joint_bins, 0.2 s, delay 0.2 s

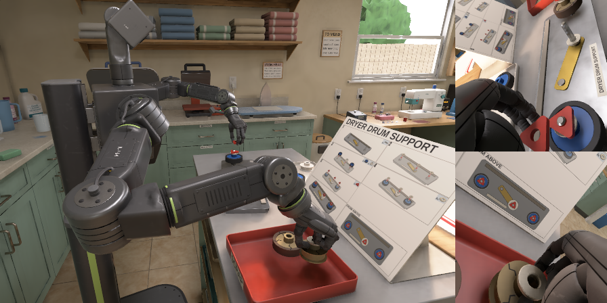R joints 121 123 -116 116 -120 64 -153, 331 -565 64, 0 1 -100, 88 -47 0, 10, tips 14 24 91, 15 55 91, 6 38 52, -9 36 47, -18 35 43. L joints 99 45 -103 102 115 -50 -35, 492 84 111, 0 0 -100, -13 99 0, 29, tips 12 -19 104, 20 -61 105, 5 -61 105, -9 -36 47, -18 -35 43. Torso joints 716. Base. Camera -36 -900 434, 42 85 -31, 90 -45 -1

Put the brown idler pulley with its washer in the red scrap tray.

128 128 128 128 128 128 128 0 128 128 128 128 128 128 128 128 128 128 128 128 128 128 128 128 128 128 128 128 128 128 44 128 128 128 128 128 128 128 128 128 128 128 128 128 128 128 128 128 128 128
